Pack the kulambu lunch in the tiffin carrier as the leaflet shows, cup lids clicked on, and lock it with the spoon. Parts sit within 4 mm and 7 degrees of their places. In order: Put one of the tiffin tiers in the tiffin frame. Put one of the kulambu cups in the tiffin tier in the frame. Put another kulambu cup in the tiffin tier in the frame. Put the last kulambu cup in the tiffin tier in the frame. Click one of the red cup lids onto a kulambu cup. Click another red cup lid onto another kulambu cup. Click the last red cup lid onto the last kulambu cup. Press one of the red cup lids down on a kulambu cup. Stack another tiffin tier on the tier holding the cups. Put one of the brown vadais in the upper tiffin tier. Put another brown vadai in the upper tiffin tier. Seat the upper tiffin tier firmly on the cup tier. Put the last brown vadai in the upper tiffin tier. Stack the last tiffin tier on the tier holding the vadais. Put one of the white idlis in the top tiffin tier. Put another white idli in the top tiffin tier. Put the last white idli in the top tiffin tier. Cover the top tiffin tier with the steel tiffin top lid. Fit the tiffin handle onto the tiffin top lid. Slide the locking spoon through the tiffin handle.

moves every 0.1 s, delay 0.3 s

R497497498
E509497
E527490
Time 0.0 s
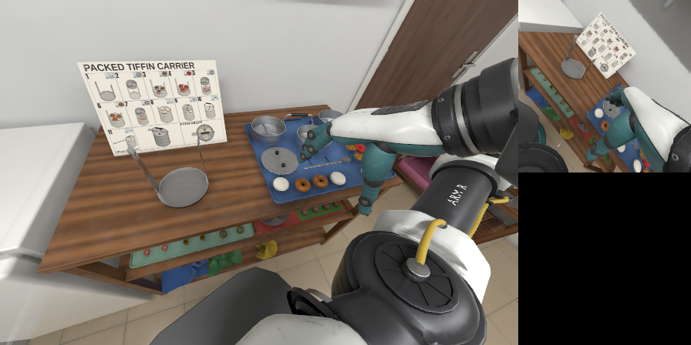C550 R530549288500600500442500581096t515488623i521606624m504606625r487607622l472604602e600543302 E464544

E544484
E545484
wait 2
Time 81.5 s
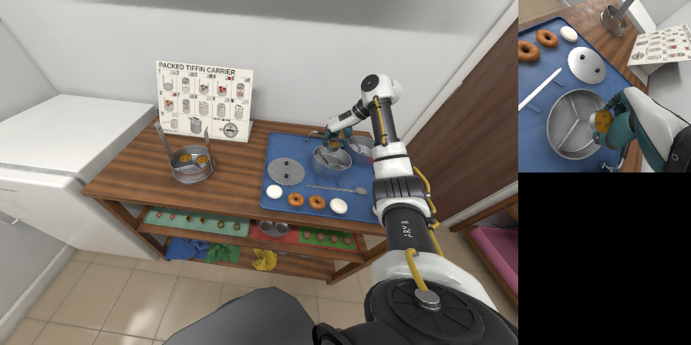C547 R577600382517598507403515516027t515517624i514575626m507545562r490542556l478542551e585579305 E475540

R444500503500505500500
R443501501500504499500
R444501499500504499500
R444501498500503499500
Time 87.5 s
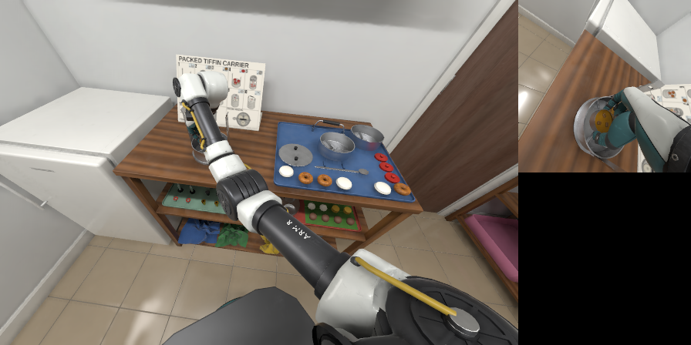C547 R454601381520598503408518536027t515517624i514575626m507545562r490542556l478542551e494579305 E475540

hold
hold
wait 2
R500499500
hold
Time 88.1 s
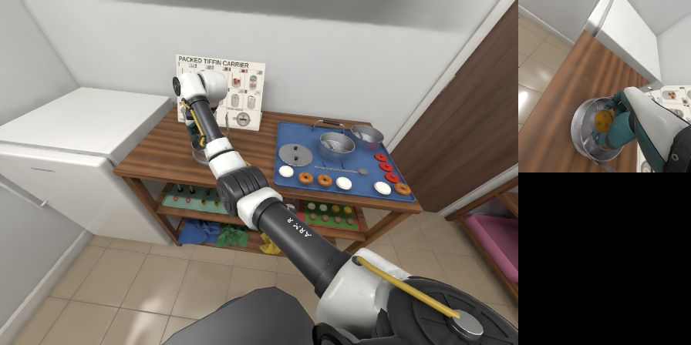C547 R453601382520598503408517535027t515517624i514575626m507545562r490542556l478542551e494577306 E475540

hold
R500498498
hold
R500499498
R500506499
R500514500
R501519499500499500500
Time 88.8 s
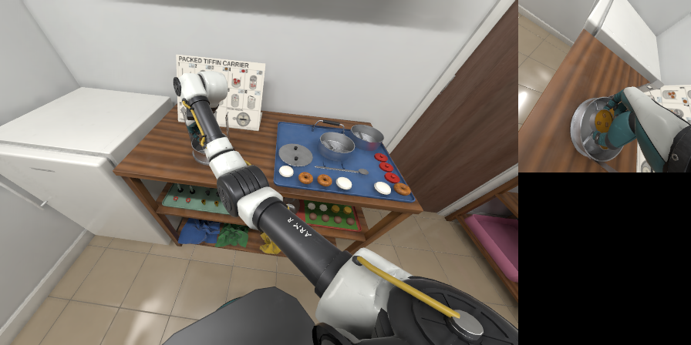C547 R454601382520598503408517535027t515517624i514575626m507545562r490542556l478542551e494577306 E475540

R500519499
R500518499
R500515499
R500512498
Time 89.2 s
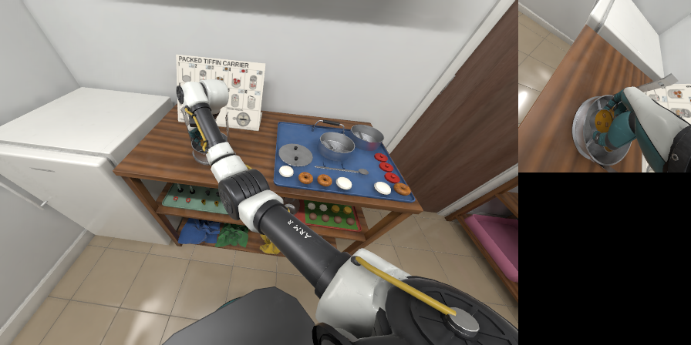C547 R454608382520598503408517535027t515517624i514575626m507545562r490542556l478542551e495580305 E475540

R500510498
R499507499
R499504499
R500501498
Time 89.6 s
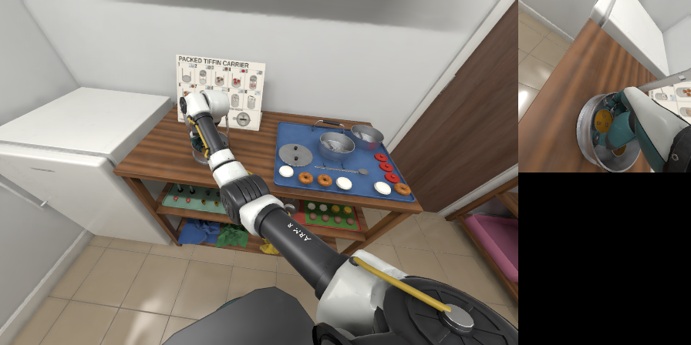C547 R454615382520598503408517535027t515517624i514575626m507545562r490542556l478542551e495583304 E475540

R500499498
hold
hold
hold
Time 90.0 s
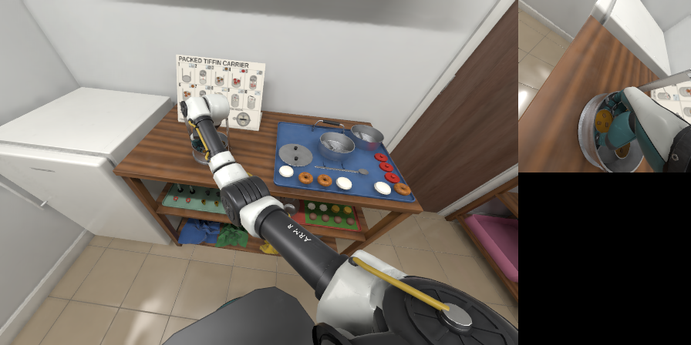C547 R454617382520598504408517535027t515517624i514575626m507545562r490542556l478542551e495584304 E475540

Rt500505499i501495499
Rt500501500i500500501
Rt500498500i500502500
Rt500496500i500504500
Rt500496500
hold
Rt500499500i500501500m500499505r500500503l500499504
Rt500501500m500499506r500499504l500499503
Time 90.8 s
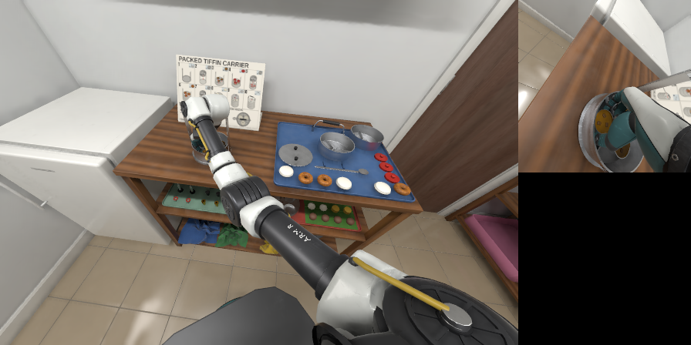C547 R454617382520598503408517535032t515514624i514579626m507545562r490542556l478542551e495584304 E475540

Rm500500506r500498507l501498506
Rm500500506l500500503
Rm500500506r500499505l500500503
Ri501500500r500500502l500500502
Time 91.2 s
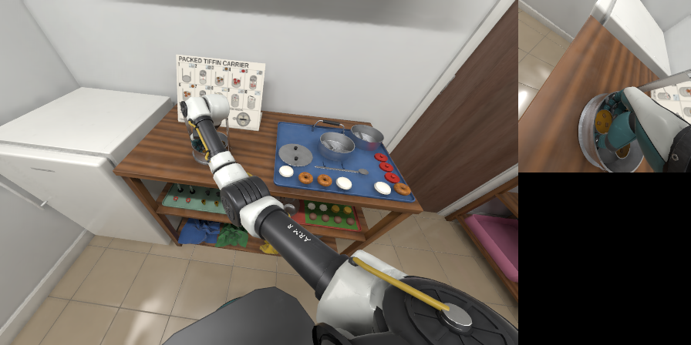C547 R454617382520598503408517535033t515513624i514580626m507544567r490542559l478540554e495584304 E475540

Rr500500502
R500491499
R500477498l501500501
R500464498
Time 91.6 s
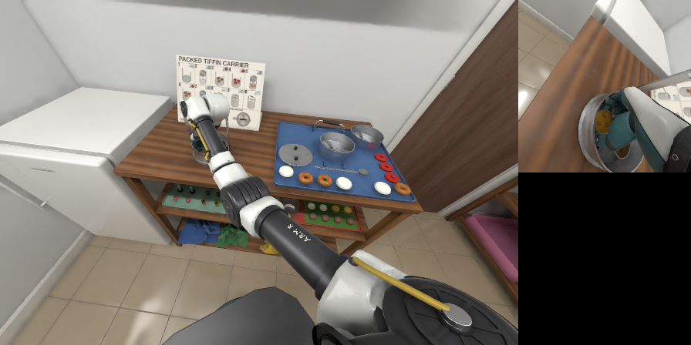C547 R454617382520598503408517535033t515514624i515580626m507544574r490540565l478540558e495584304 E475540

R499458498
R500465498l500499501
R500481499
R500495499
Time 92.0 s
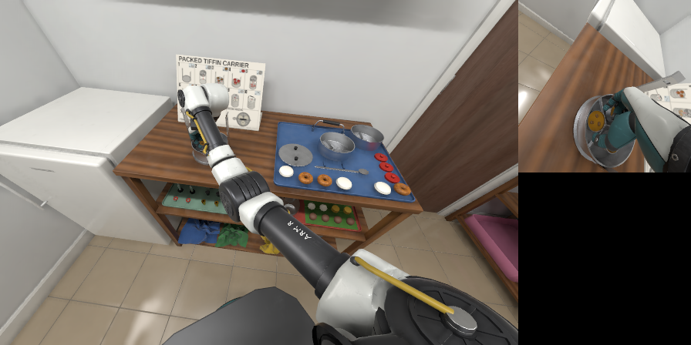C547 R454607382520598504408517535033t515514624i515580626m507544574r490540566l479540559e495581305 E475540

hold
hold
Rt500499500i500501500
Rt500494501i499508501
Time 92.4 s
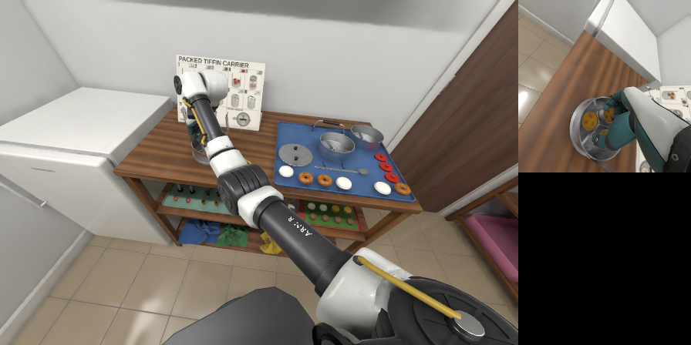C547 R454601382520598503408517535033t515514624i515580626m507544574r490540566l479539560e494577306 E475540

Rt500485501i499517500
Rt500478499i500519499
Rt500480498i500517497
Ri501510498
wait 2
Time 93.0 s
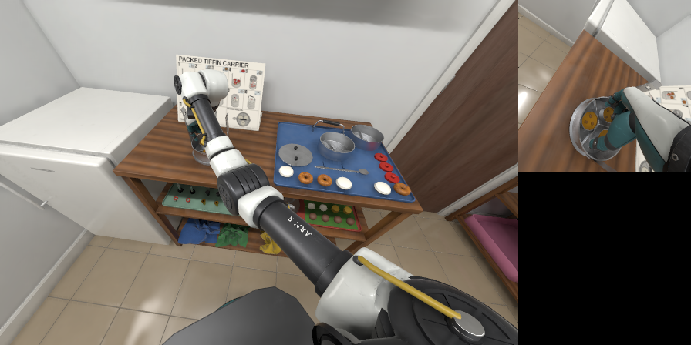C547 R454601382520598503408517535049t515504626i514592626m507544574r490540566l479539560e494577306 E475540

hold
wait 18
R501486498501502500500t500506502i500497501
R503473499501504501500t500516501i499488501
R508460501501506502500t500516499
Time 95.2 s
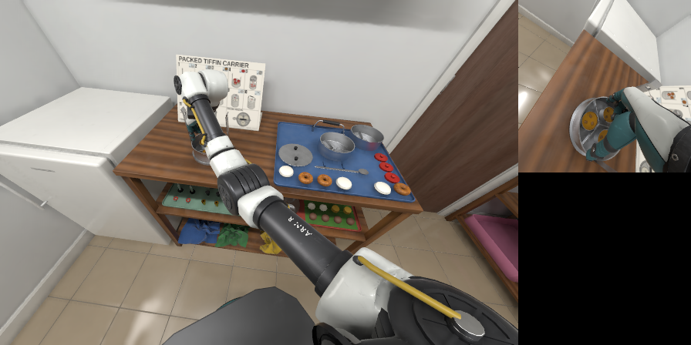C547 R454601382520598503408517535071t515488623i515604624m507544574r490540566l479539560e494577306 E475540

R515454503500508501500t500511497i500489497
R524452506500510501500t500508492i500490489
R533455509501511502500t501511486i501487483
R541464511501512502500t501510486i501489486
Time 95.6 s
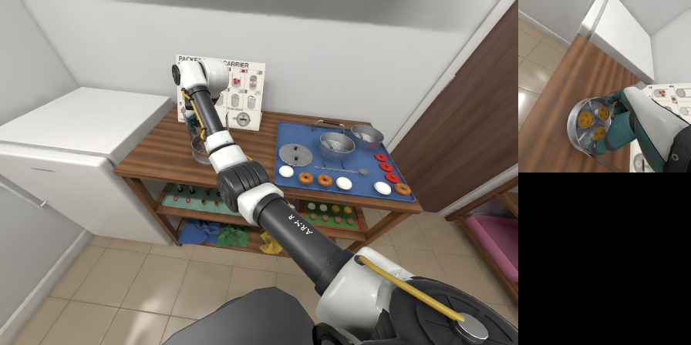C547 R455592383519598503409516539052t515501624i515593626m507544574r490540566l479539560e494574307 E475540

R547471512501513502500t501511490i501490492
R551479512501514502500t501511495i501490498
R552484511501515502500t501509498
R553489510500515502500t501508500i501495500
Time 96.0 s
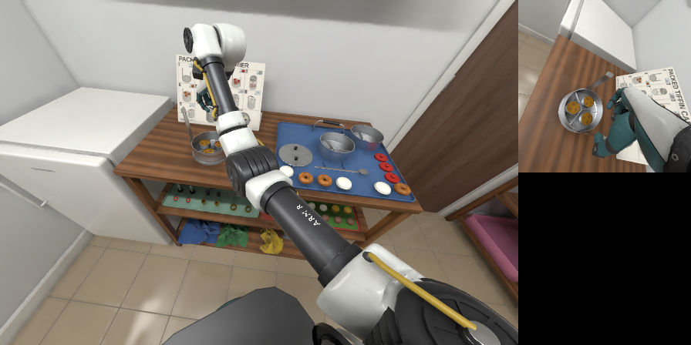C547 R468574387516599502416513553031t516514611i516578610m507544574r490540566l479539560e500567313 E475540

R555492509501516503500t500501500i500499499
R556495508501517503500t500501498i501493497m500500498r500500498l500501498
R555498508501517503500t500500499i500498500m499500500r499500500l500501500
R556500507501517502500t500502500r500500501
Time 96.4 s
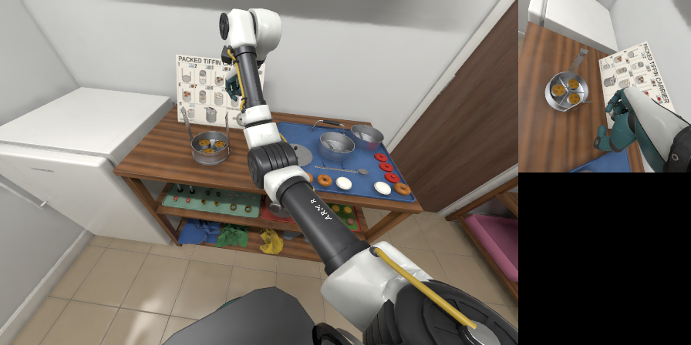C547 R490567392513599500429509570015t517525606i517568608m507544574r490540566l479539560e511568318 E475540

R556501506501517502500t500504500i500497500r500500501l501500500
R556503505501518503500t501510497i502490496m500500497r500500497l500500498
R555504504502518503500t500501500i500498500m501500500r500500499l500499500
R555505503502518503500t500498501i499504501m500500501r500500501
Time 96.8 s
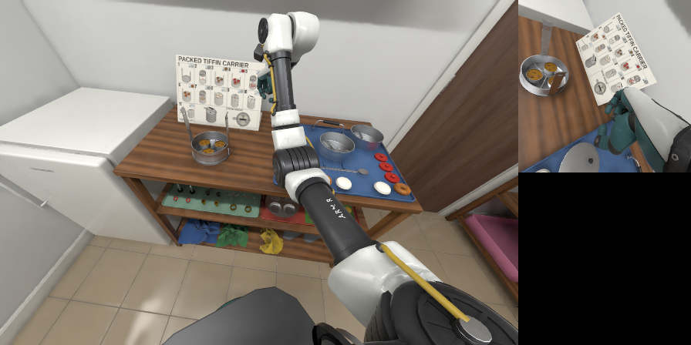C547 R514567395508600499448505586012t517527606i518565607m506544573r490540566l478540559e526573321 E475540

R556506502501519503500
R556507501501519503500t500498501i499504501
R555508500501518503500i500501501
R555508499502518503500
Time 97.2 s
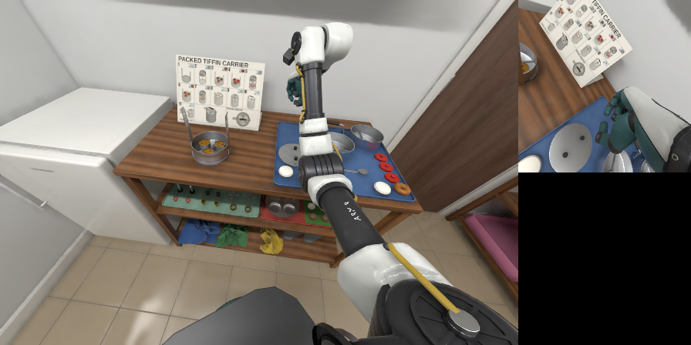C547 R537569398503600499472502596006t517531605i518562607m506543573r490540565l478539559e543577320 E475540

R555509499502518502500
R555510498501518502500
R554511497501518503500
R555512497502517503500
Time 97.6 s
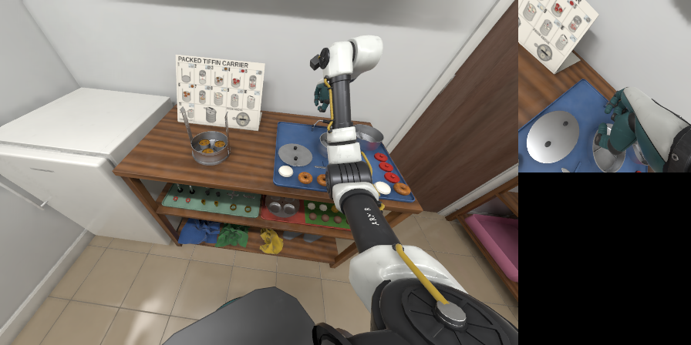C547 R561574398498600500499500600010t517529606i518565608m506543574r490540566l478539559e561580316 E475540

R554512496502517503500
R554513495501517503500
R553514494501516502500
R553515493501515502500
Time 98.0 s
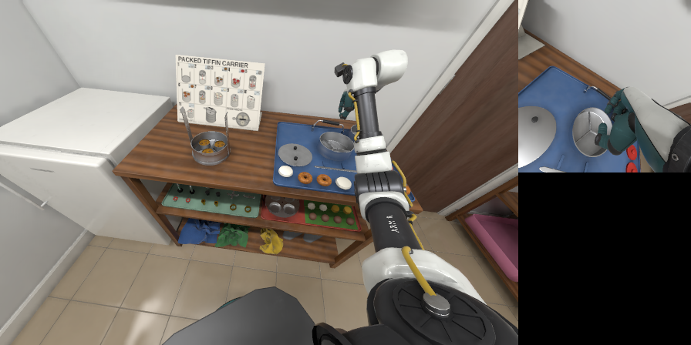C547 R584579398495600503525498597010t517529606i518565608m506543574r490540566l478539559e578580309 E475540

R553516493501515502500
R553518492502514502500
R552520492502513502500
R550521491501512502500
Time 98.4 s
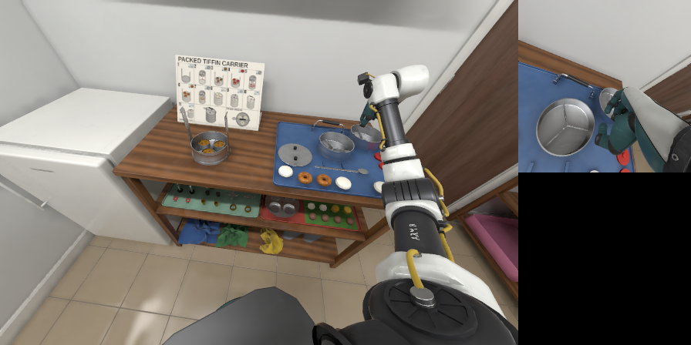C547 R606586396492599506547499588010t517529606i518565608m506543574r490540566l478539559e591577301 E475540

R547524491501511501500
R541528492501510501500
R534528493501509501500
R521525496501506500500
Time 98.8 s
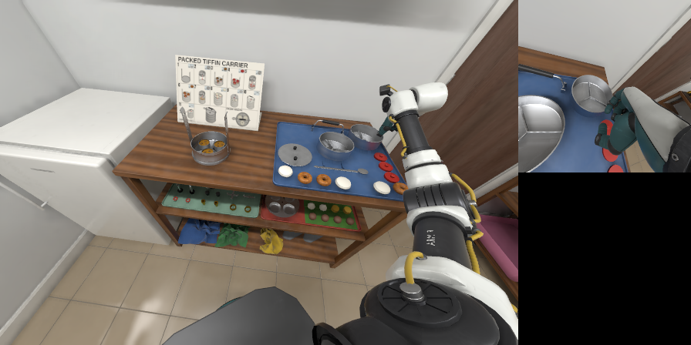C547 R628595394489599509563500578010t517529606i518565608m506543574r490540566l478539559e598574295 E475540

R511520497500504500500
R503511498
hold
hold
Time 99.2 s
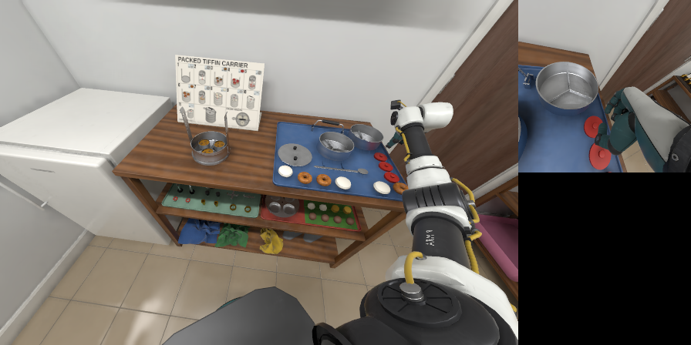C547 R643607392489599512572500569010t517529606i518565608m506543574r490540566l478539559e597575296 E475540

hold
R499498497
hold
hold
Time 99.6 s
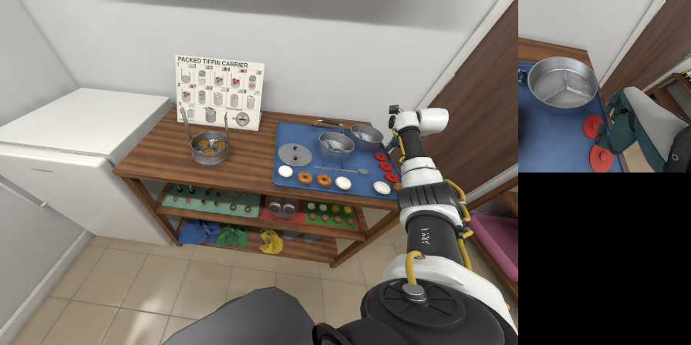C547 R644610392489599511573500568010t517529606i518565608m506543574r490540566l478539559e595576297 E475540

hold
hold
hold
R498497496
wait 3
R498507496
R498516496
